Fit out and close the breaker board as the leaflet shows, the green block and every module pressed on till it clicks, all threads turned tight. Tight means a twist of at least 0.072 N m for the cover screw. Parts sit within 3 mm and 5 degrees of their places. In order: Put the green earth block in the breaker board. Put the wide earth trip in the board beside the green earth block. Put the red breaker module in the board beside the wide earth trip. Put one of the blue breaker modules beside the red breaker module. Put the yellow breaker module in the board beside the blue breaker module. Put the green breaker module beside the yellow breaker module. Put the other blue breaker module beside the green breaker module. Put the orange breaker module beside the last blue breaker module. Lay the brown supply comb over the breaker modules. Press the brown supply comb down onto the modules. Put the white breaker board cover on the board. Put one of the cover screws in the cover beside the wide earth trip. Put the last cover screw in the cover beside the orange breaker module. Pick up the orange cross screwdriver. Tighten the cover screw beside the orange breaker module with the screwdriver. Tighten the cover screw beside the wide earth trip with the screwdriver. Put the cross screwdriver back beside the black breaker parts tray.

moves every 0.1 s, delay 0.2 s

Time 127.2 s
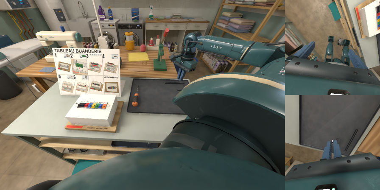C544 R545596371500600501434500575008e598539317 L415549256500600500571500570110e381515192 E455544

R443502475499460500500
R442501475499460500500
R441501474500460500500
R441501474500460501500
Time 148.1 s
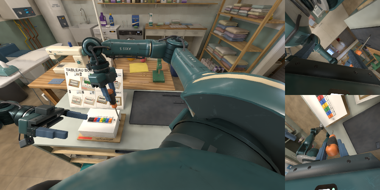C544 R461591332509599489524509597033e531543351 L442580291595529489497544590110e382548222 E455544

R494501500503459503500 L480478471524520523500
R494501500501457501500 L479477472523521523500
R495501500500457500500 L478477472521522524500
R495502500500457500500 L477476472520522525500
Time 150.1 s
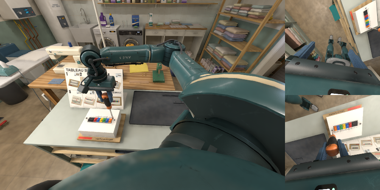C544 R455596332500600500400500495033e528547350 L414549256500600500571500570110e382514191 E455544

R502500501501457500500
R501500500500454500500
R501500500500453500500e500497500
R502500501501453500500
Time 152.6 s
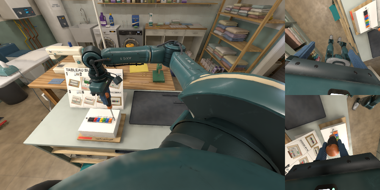C544 R454597334500600500490500401033e528547350 L414549256500600500571500570110e382514191 E455544

R499499500
hold
R500500500
R500503498
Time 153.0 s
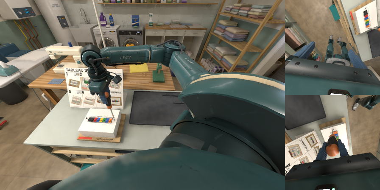C544 R454597334500600500489500401033e528547350 L414549256500600500571500570110e382514191 E455544

R500507497
R499509498
R500509499
hold
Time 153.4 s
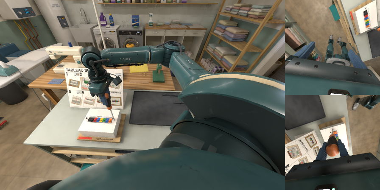C544 R454598333500600500489500401033e528548351 L414549256500600500571500570110e382514191 E455544

hold
hold
R501506501
R501502500
R501498500
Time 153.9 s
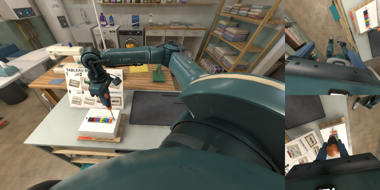C544 R454598333500600500490500401033e528548351 L414549256500600500571500570110e382514192 E455544

R501495500
R500495500
hold
hold
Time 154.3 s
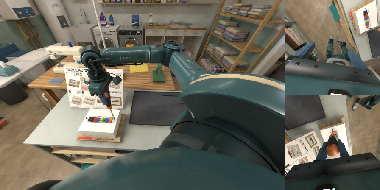C544 R454597333500600500489500401033e528547350 L414549256500600500571500570110e382514191 E455544

hold
R499503500
R499507500
R499509500
R499508500
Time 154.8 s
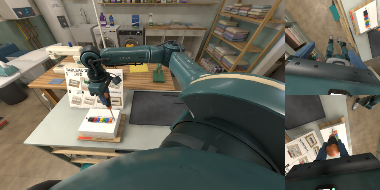C544 R454598333500600500489500401033e527548350 L414549256500600500571500570110e382514191 E455544

R500507500
hold
hold
R502506502500524500500e502500500
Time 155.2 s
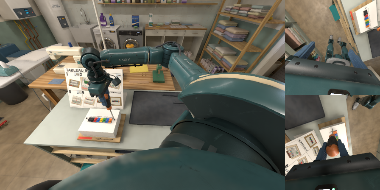C544 R453599333500600500489500401033e527548351 L414549256500600500571500570110e382514192 E455544

R504505504500549500500e504499500
R505505504500558499500e506500501
R505504503499558499500
R506504501499559499500
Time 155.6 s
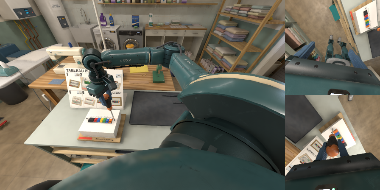C544 R454599334499600500438500421032e528548351 L414549256500600500571500570110e382514191 E455544

R506504500499559499500
R506504499499559499500
R505504498499559499500
R504504497499559499500
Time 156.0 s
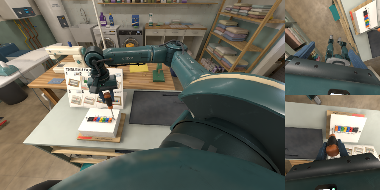C544 R456598334499600501400499496032e530547351 L414548256500600500571500570110e382513191 E455544

R503504496498559499500
R503504496498559500500e502499500
R502504495498559500500e502499500
R500504495498559500500
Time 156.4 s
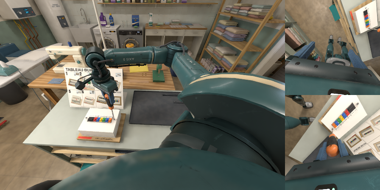C544 R457598333500600501433499574032e531548351 L414548256500600500571500570110e382514191 E455544

R499504495499559500500
R498504496499559500500
R497504497499558500500
R497504498499559501500
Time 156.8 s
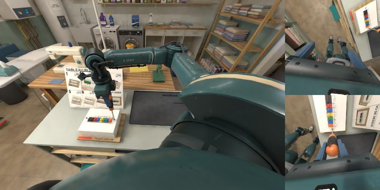C544 R457599331500600501513499599032e530549351 L414549256500600500571500570110e382514191 E455544

R497504499499559501500
R496504500500559501500
R496504501500559500500
R497504502500559500500
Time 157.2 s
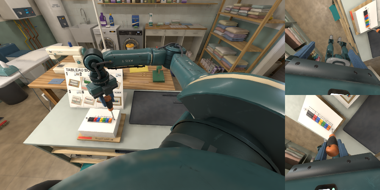C544 R456599330500600500584500554032e529550351 L414548256500600500571500570110e382514191 E455544

R498503503500555500500e500499500
R499498502501532500500 L500500501
R500493501501504500500
R501493500501475500500
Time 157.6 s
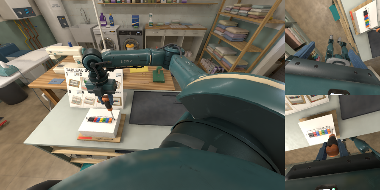C544 R455599331500600499599500486032e528550350 L414549256500600500571500570110e382514191 E455544

R502496499501454500500
R503499499501444500500
R503500500501442501500
R503500501500442501500
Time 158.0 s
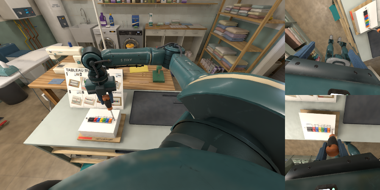C544 R456597330500600500591500542032e529549350 L414549256500600500571500570110e382514191 E455544

R503500501500442500500
R503500502501443500500e501496500
R502500502501443500500
R501499503500442500500
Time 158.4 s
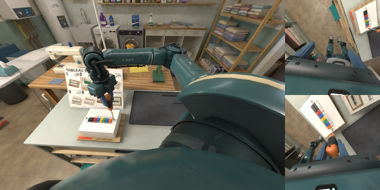C544 R457597331500600501517499598032e530549350 L414549256500600500571500570110e382514191 E455544

R501499503500442500500
R500500503500443500500
R499500503500442500500
R498500503500442500500e499498500
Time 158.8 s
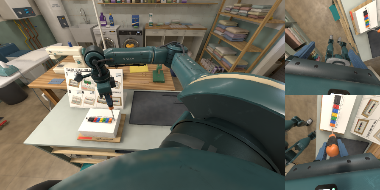C544 R457597332500600500445500584032e531549350 L414549256500600500571500570110e382514191 E455544

R498500502501442501500
R498500502501442501500
R498500501500442500500
R497500501500442500500
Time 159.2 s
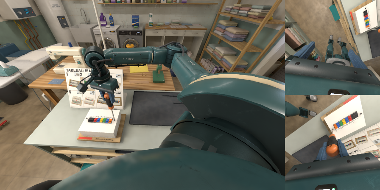C544 R457598333500600500401500513032e530549351 L414549256500600500571500570110e382514191 E455544

R497500500501442500500e496495500
R497500499501442500500
R497499499500443500500
R497499498500443500500
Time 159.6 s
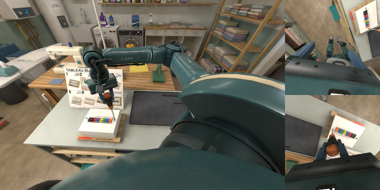C544 R456597333500600501426501433032e529547350 L414549256500600500571500570110e382514191 E455544

R498500498500446501500
R499500499500466501500
R500500500500487500500
hold
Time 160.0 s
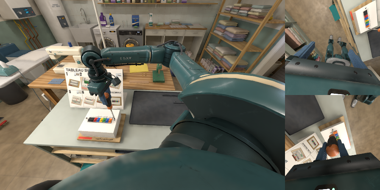C544 R455597333500600500487500401032e528548350 L414549256500600500571500570110e382514191 E455544

hold
R498502500
R497505500
R498507501
